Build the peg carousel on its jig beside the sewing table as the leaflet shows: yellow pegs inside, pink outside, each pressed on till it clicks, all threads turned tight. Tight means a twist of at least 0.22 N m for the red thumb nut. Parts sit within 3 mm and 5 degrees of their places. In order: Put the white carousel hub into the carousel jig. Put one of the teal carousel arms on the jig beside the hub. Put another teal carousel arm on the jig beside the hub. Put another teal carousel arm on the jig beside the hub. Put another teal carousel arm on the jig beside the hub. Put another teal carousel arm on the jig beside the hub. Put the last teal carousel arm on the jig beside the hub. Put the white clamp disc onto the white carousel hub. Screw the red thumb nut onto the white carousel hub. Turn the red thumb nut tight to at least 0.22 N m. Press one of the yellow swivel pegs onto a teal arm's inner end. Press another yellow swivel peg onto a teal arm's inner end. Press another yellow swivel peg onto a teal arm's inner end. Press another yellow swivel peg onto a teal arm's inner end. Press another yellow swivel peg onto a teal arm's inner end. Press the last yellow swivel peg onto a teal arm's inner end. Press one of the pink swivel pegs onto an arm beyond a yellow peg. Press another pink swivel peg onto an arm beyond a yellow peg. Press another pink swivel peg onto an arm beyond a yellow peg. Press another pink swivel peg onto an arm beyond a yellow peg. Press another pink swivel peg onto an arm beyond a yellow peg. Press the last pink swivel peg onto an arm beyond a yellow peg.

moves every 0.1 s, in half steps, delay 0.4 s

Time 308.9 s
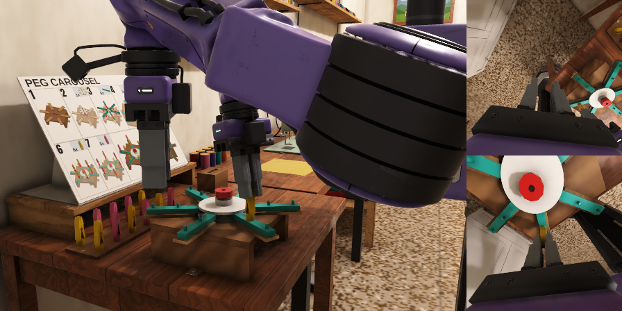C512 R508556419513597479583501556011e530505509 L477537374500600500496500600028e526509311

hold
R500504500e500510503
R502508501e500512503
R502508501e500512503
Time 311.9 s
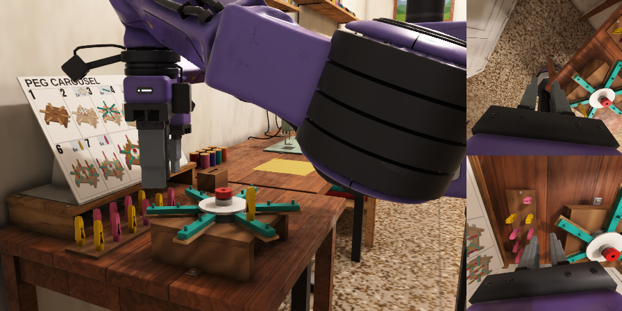C512 R462559468500600496596499473024e533498517 L477537374500600500496500600028e526508311

R495518506
hold
hold
hold
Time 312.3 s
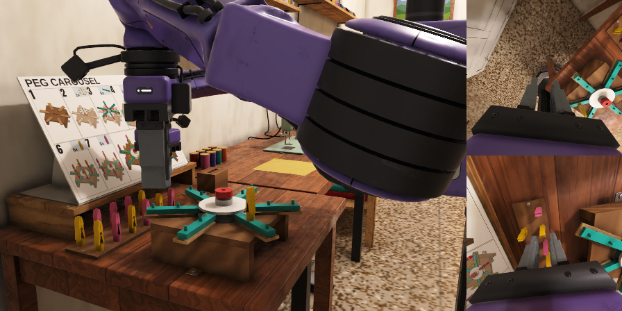C512 R457568474500600499591499459024e531504513 L477537374500600500496500600028e526508311

R501516498
R500530497
R500538497
R498532499
R500522500500500503500
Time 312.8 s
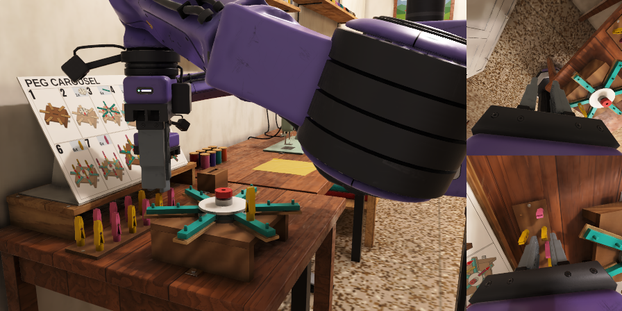C512 R456570474500600500590500457024e531505512 L477537374500600500496500600028e526508311

R500512500500500503476
hold
R500504500
hold
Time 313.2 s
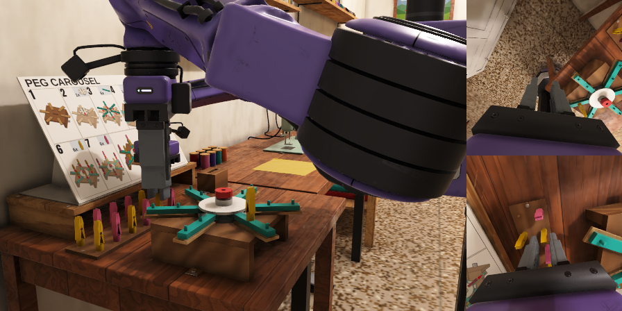C512 R456575474500600499590499457024e530508511 L477537374500600500496500600028e526508311

R500502500
R500494500
R500484500
R500462500
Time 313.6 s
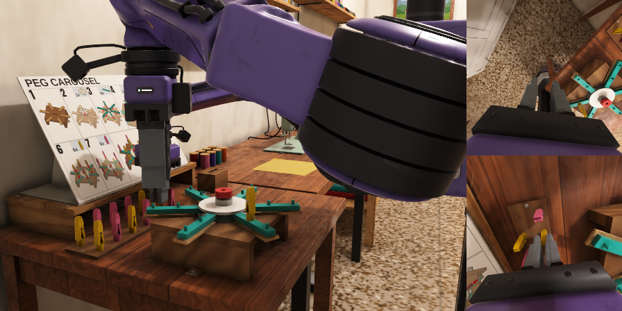C512 R456577474499600500590501457011e531508511 L477537374500600500496500600028e526508311

R503444500500502500500e500474506
R515428492500512500500e504462514
R530420484501524498500e510456522
R546412474500534497500
R559410469500540497500
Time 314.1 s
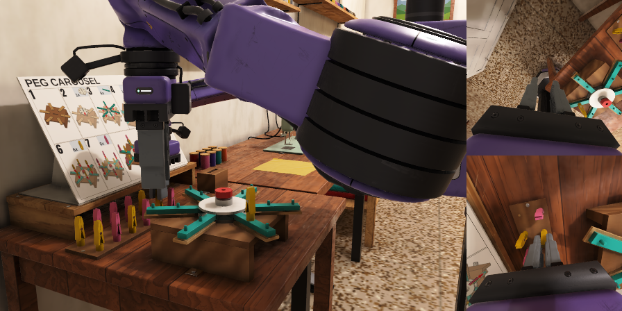C512 R456573474499600500590501457011e531507512 L477537374500600500496500600028e526508311

R570410462498544499500
R578418456498546499500
R589438450500546497500e527434521
R598460445500546497500
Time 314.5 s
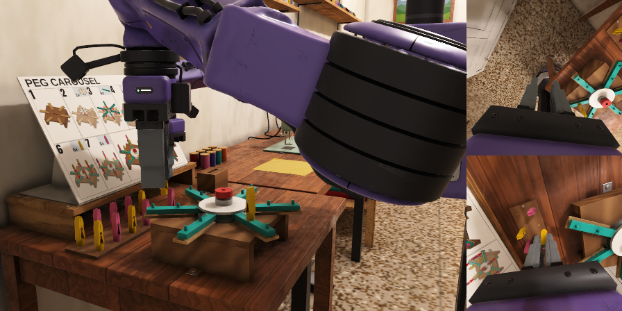C512 R461560471499600500584501445011e532499515 L477537374500600500496500600028e526508311

R605484443500546497500
R606500441500546497500e522452506
R606510441500546497500e518456497
R606514441498544499500e515460492
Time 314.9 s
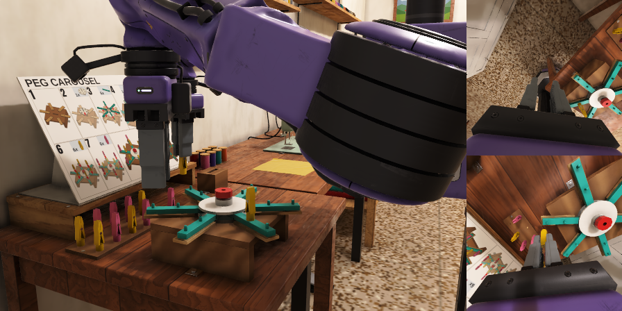C512 R474547463499600500566501425011e536486520 L477537374500600500496500600028e526508311

R601516445498542499500e515460486
R596516448498540499500e511464481
R583516453498536499500e510468477
R575516459498532499500e508472475
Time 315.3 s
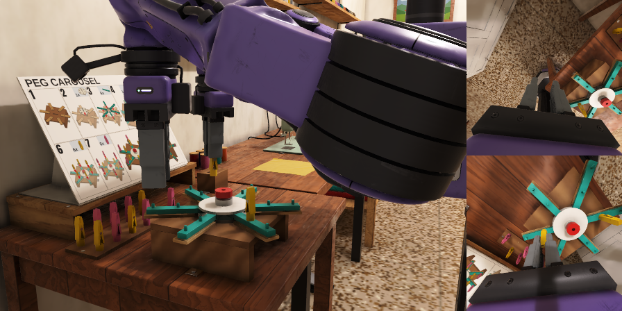C512 R492546453499600500544501410011e540478521 L477537374500600500496500600028e526508311

R563516464498528499500e505476476
R555516471500524497500e504480477
R541518477498516499500e500488482
R530518484500510500500e498496487
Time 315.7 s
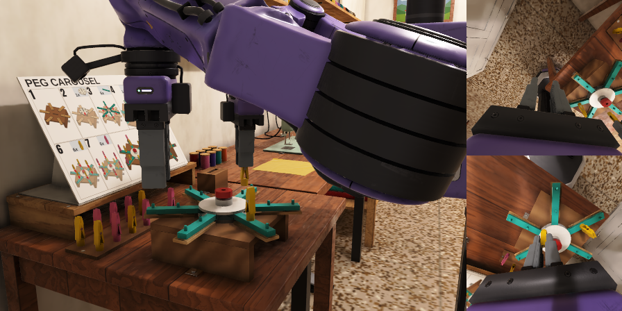C512 R507549445499600500523500403011e542471518 L477537374500600500496500600028e526508311

R516512490500504500500e497500492
hold
R504502498
hold
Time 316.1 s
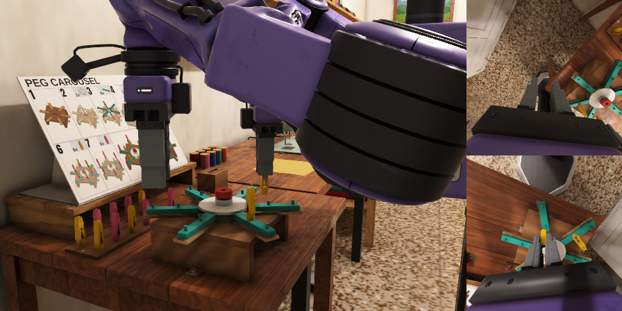C512 R516552440500600500510500401011e543467514 L477537374500600500496500600028e526508311

hold
hold
R499504502
R499510504499500502500
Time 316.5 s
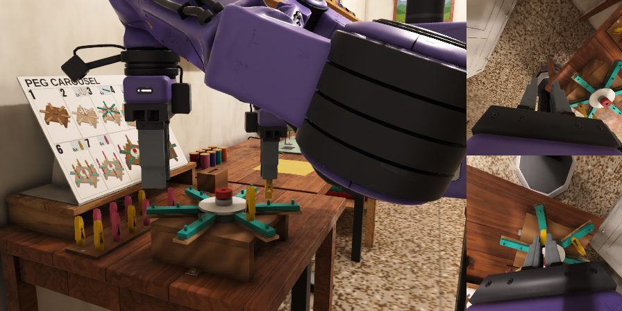C512 R517553439500600500509500400011e543467513 L477537374500600500496500600028e526508311

R500514503
R500516503
R500516500
R500518500
R500520500
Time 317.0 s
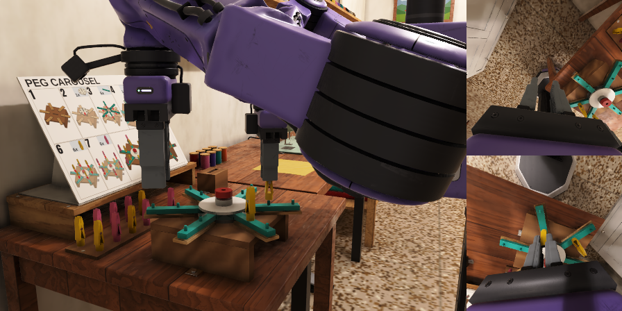C512 R517554439500600500509500400011e543468513 L477537374500600500496500600028e526508311

R500520500
R500518500
R500510500
R500500500
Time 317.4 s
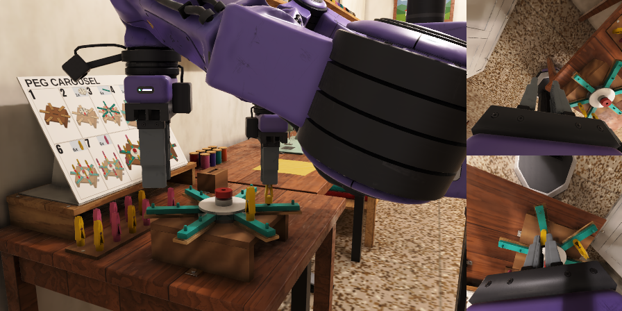C512 R517556439499600499509500400011e542468513 L477537374500600500496500600028e526508311

R500492500
R500490500
hold
hold
R502496501
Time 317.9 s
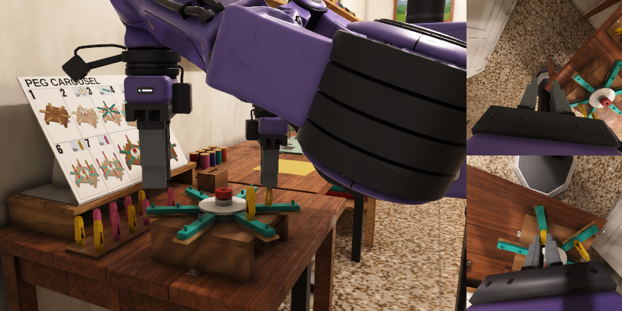C512 R517557439499600499509500400011e542468513 L477537374500600500496500600028e526508311

hold
hold
R502504501
R501508498
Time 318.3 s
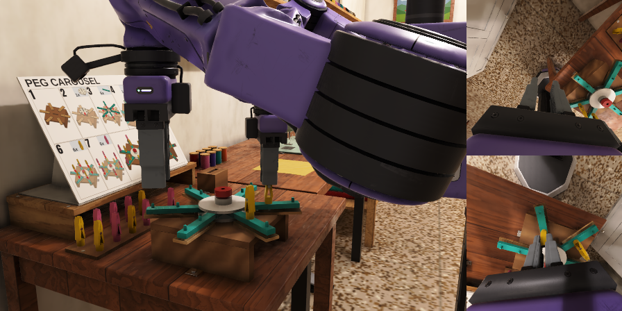C512 R517556439499600499509499400011e542468513 L477537374500600500496500600028e526508311

R501508498
R500504500500500500513
hold
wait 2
R500496500 L499498504500502500500
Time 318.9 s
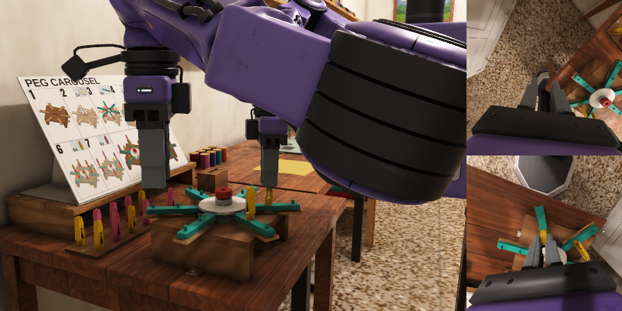C512 R517557439499600499509499400011e542468513 L477537374500600500496500600028e526508311

R500476500e505496504 L493494523500512500500
R502454504e514486512 L486488546500526500500
R503446524e523482528 L478488568500536503500
R508450549e533482547 L475490581500542503496
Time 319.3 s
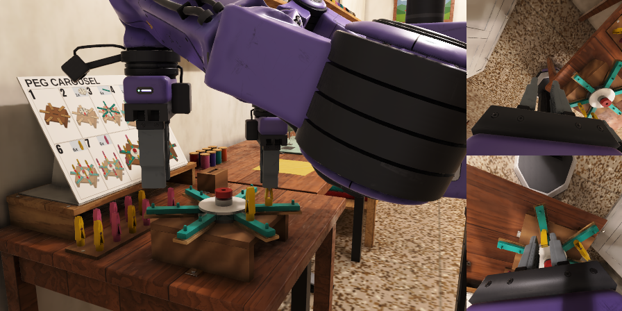C512 R517557439499600499509499400024e542468513 L477537374500600500496500600028e526508311

R513456580e548486573 L472496587502546504500
R515460605501500498500e562492593 L474498588503548503500
R519462622e577498604 L472500590503548503500
R521464632e587506607 L472500590503546503500
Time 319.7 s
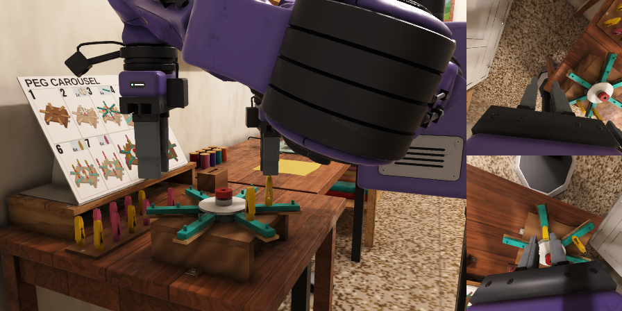C512 R518550441499600499509499400024e544466515 L474536382499600500510500599028e521503314

R522466636e597514605 L474500591503546503500
R521470637e603522598 L474502591503546503500
R520474639e607530590 L472506590503548503500
R521478640e608540580 L472510587503548503500
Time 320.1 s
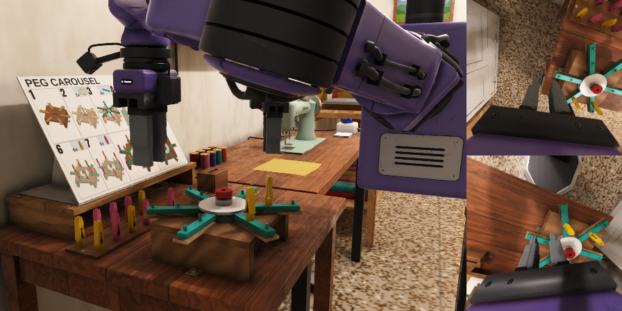C512 R520544456499600499509499400024e554464529 L470535395498600500534500594024e511494322

R521484640e609548570 L472516587503548503500
R523490639e606556560 L474520588505548504500
R522494636e601560548 L475524587505548504500
R521498629e589562538 L474528586505546504500
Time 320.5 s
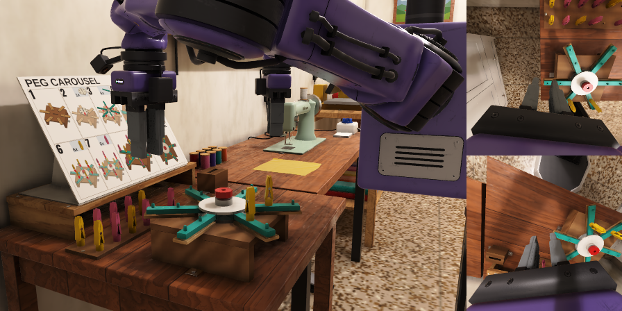C512 R524538482499600499509499400024e571468547 L465536412498600502561500579024e501487333

R518502616 L473532583503546503500
R514506602 L475536581504546501500
R511510581 L475540581504548501500
R509512563 L476542580504548501500
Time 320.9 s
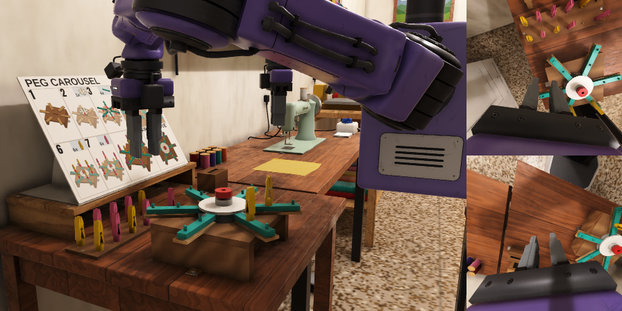C512 R527536502499600499509499400024e590477558 L461539425497600504578500562024e494485345

R505510536 L477544578504548501500
R503506518 L476544577504548501500
L476544577504546501500
R500500500501500498500 L476544577504546501500
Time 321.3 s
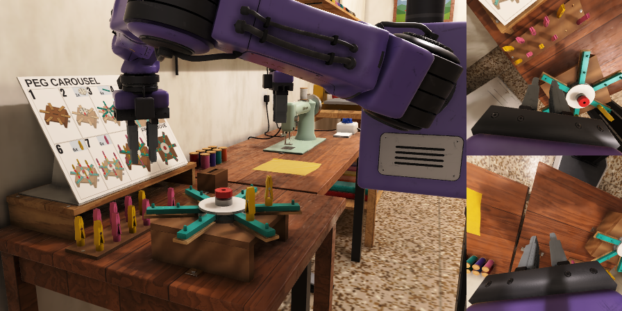C512 R530536520499600499509499400024e603486562 L457545439498600506592500539024e488485357

R500500500 L477544578504546501500
L477544578504548501500
L477544578504548501500
L476544577504548501500
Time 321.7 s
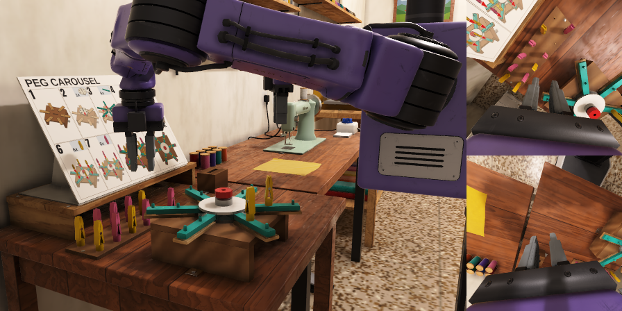C512 R530538525499600500509500400024e605489563 L453553454500600508600499509024e485489370

L478546574504546501500
L481546568504542501500
L484542555504532501500
L487536542503522500500
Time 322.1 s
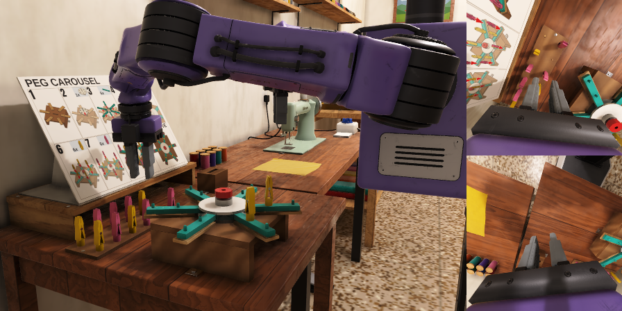C512 R530538525500600500509500400024e605488563 L449559465502600509599499485024e483494385

L492524525502512501500
hold
L497504503
hold
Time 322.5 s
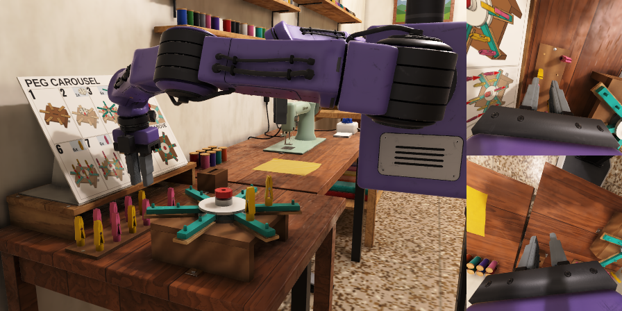C512 R530538525500600500509500400024e605488563 L446568478505599510592499460024e486500399

hold
L498516499
L497530497
L497536497
L497532500
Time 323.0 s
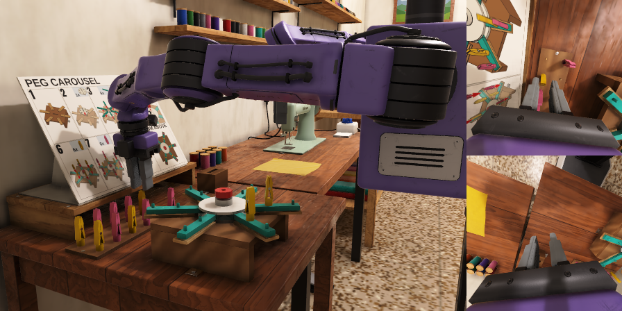C512 R530538525500600500509500400024e605488563 L445570480505599511590500457024e487503404

L497520500
L500512500502500501476
hold
L500504500
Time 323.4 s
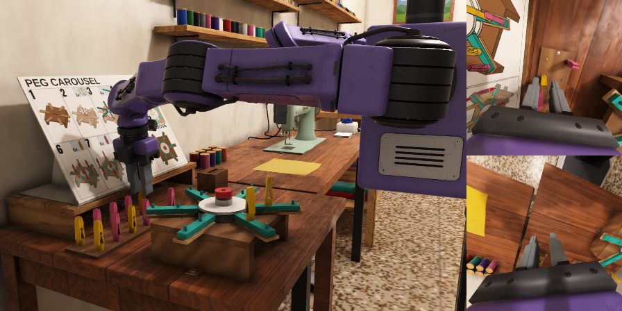C512 R530538525500600500509500400024e605488563 L445574480505599511590500457024e487505405

hold
L500502500
L500494500
L500484500
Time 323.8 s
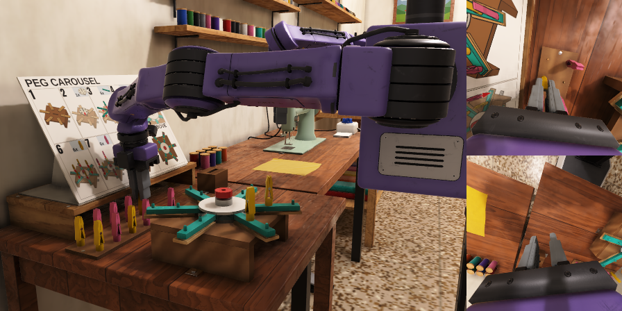C512 R530538525500600500509500400024e605488563 L445576480505599511590500457011e487506405

L498462499
L504444498
L521434491
L543432484
L569432475
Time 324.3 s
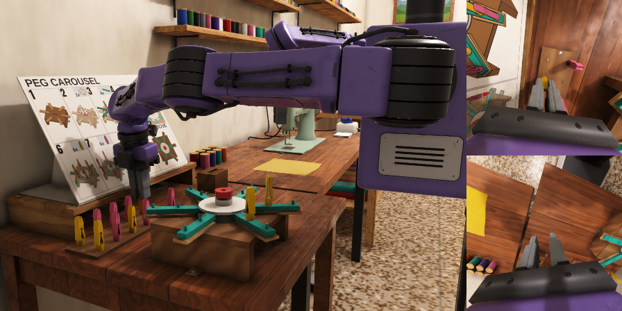C512 R530538525500600500509500400024e605489563 L445576480505599511590501457011e487506404

L588430468
L601430463
L606432460
L608436458
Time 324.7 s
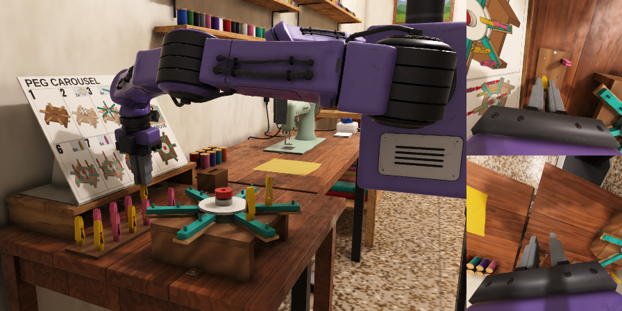C512 R530538525500600500509500400024e605488563 L446567479504599511590501457011e486500400

L609442460
L609454460497498497500
L610468458
L605488461
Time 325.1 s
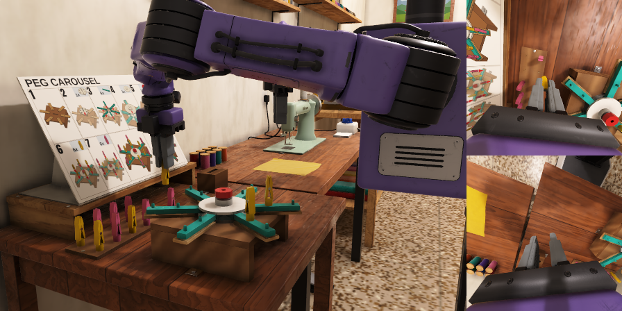C512 R530538525500600500509500400024e605488563 L461556474504599512590502457011e484490387

L598502463
L586516468
L576520470
L565524477501500498500
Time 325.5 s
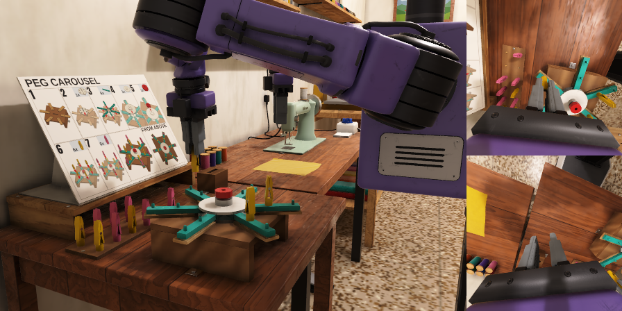C512 R530538525500600500509500400024e605488563 L481546466504599511591501458011e485484377

L553524482
L539526486
L526524491
L515518495
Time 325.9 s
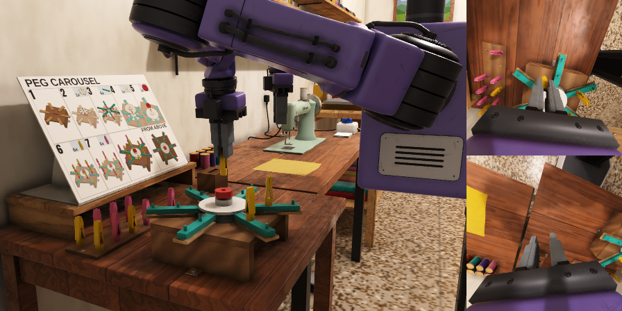C512 R530538525500600500509500400024e605488563 L495547461504599511591501458011e486484371

hold
hold
hold
L501504498498498499500
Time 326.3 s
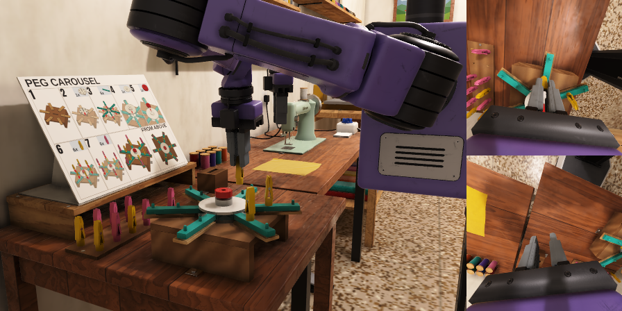C512 R530538525500600500509500400024e605488563 L503551458505599512591501458011e486486370

L501510498
L501514498
L500516500
L500516500
L500518500
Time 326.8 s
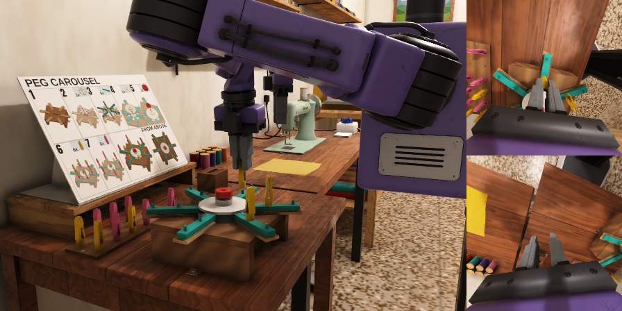C512 R530538525500600500509500400024e605488563 L505553458505599511591500458011e485486370

L500520500
L500522500
hold
L500512500
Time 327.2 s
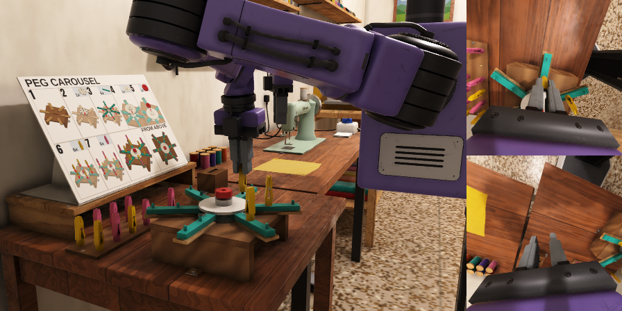C512 R530538525500600500509500400024e605488563 L505555457505599511591500459011e485487370

L500500500
L500492500
L500490500
hold
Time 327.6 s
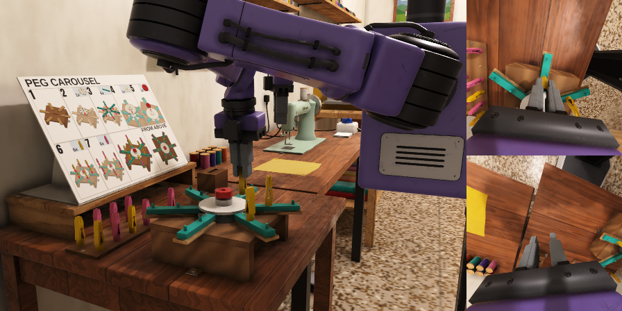C512 R530538524500600500509500400024e605488563 L505556457505599511591500459011e485488370

L501492498
hold
hold
hold
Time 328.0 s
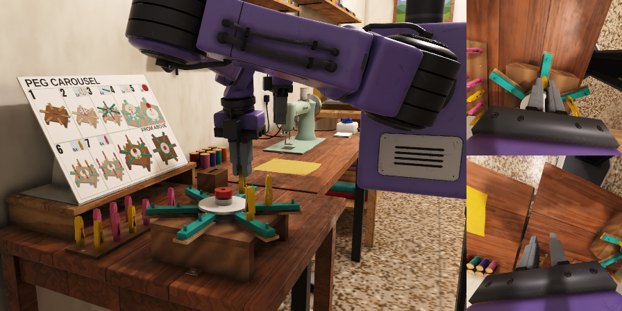C512 R530538525500600500509500400024e605489563 L505556457505599511591500459011e485488370

L500504500
L500508500
L500510500
L500506500499498502513
hold
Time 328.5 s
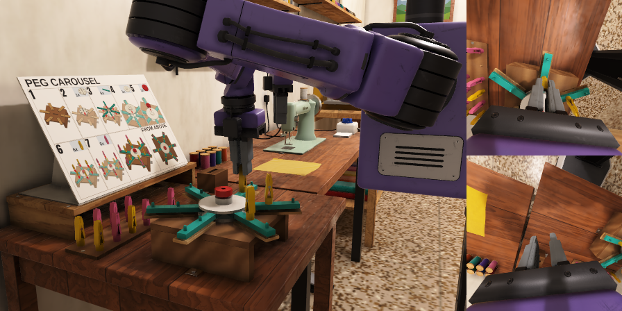C512 R530538525500600500509500400024e605488563 L505555457505599511591500459011e485487370

hold
L500500500500500500500
L500496500
L498476499
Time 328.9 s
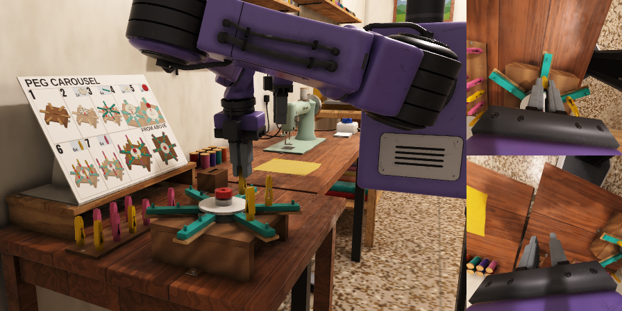C512 R530538525500600500509500400024e605488563 L505556457505599511591500459016e485488370

L496452499
L483442498
L466446497497502500500
L436462495496502502500
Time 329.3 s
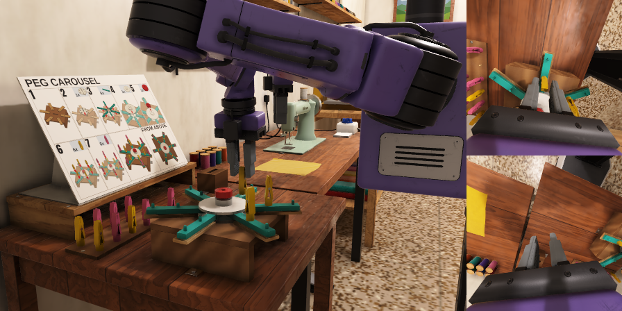C512 R530538525500600500509500400024e605488563 L505556457505599510591500459024e485488371

L409478492495502503500
L389496491495500503500
L379512487495500503500
L377528489495500503500
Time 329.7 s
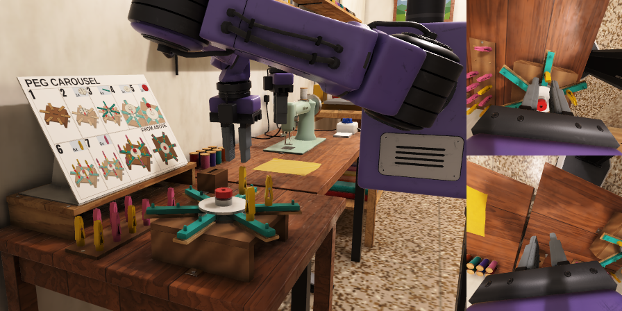C512 R530538525500600500509500400024e605488563 L501547457505599510591500459024e486484369

L379542487493502502500
L383556489493502505500
L387564490493502505500
L397568490493500505500
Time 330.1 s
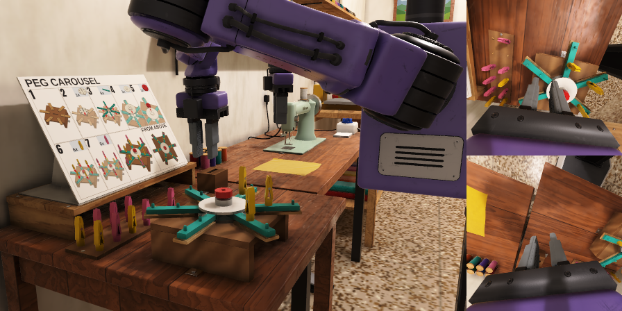C512 R530538525500600500509500400024e605488563 L483547456503600507591500458024e487483368

L406566490495500503500
L419560493496500505500
L431556494496502505500
L449548495
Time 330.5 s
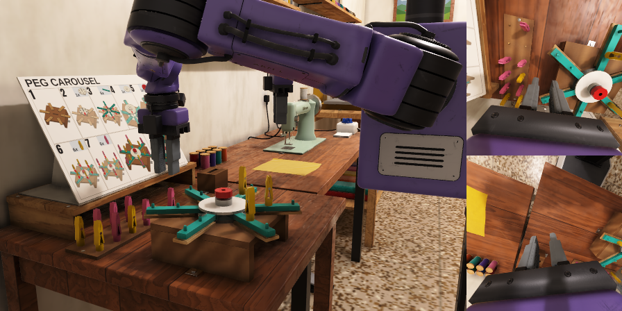C512 R530538525500600500509500400024e605488563 L463556454502600503591499458024e485486372

L463542497
L479526500
L490514499
hold
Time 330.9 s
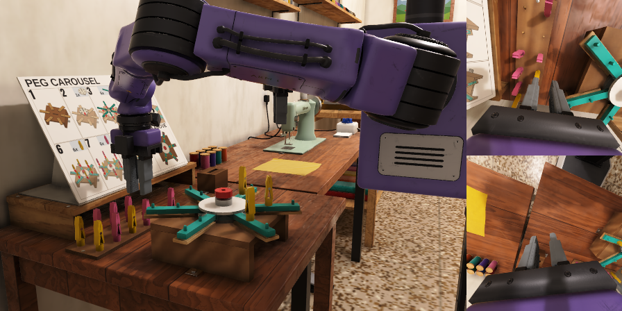C512 R530538525500600500509500400024e605488563 L449566453501600500590499457024e484492378

hold
hold
L502514501
L502530501
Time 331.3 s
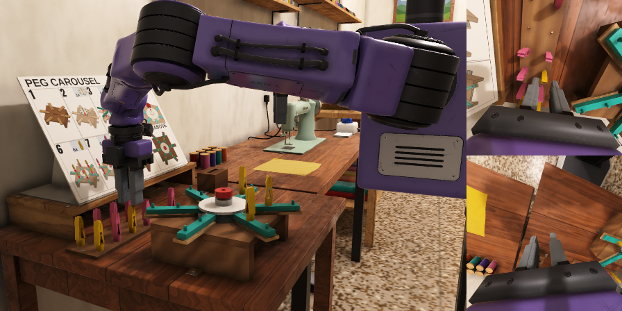C512 R530538525500600500509500400024e605488563 L446570452500600500590500457024e483495380

L502536501
L502532501
L500520500
L500512500502500501476
L500506500
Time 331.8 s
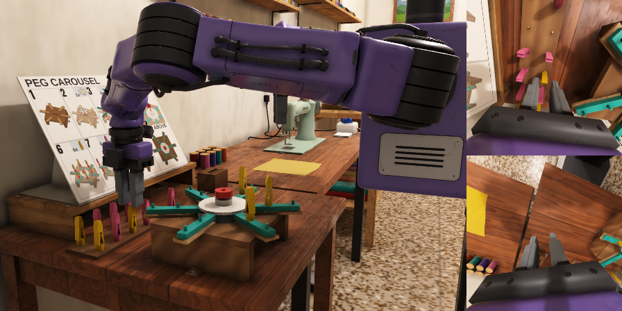C512 R530538525500600500509500400024e605488563 L446572452500600500590500457024e483496380

L500504500
hold
hold
L500496500
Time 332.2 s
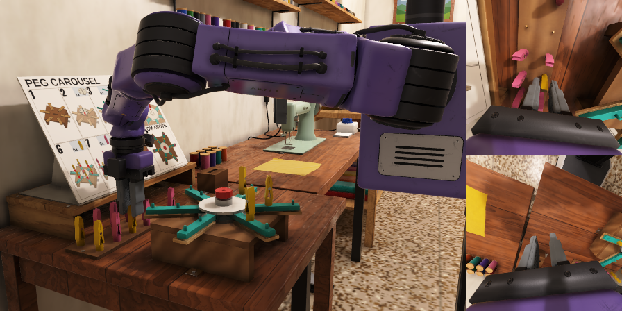C512 R530538525500600500509500400024e605488563 L446576453500600500590500457022e483498381

L500486500
L500464500
L503444497
L517428486
L535422472
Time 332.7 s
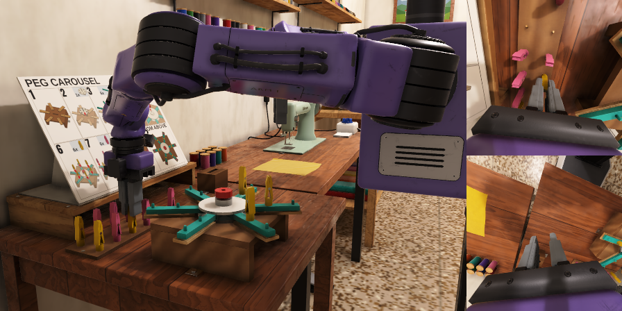C512 R530538525500600500509500400024e605488563 L446576453500600500590500457011e483498381

L553418454
L568414440
L577412432498500499500
L581414428
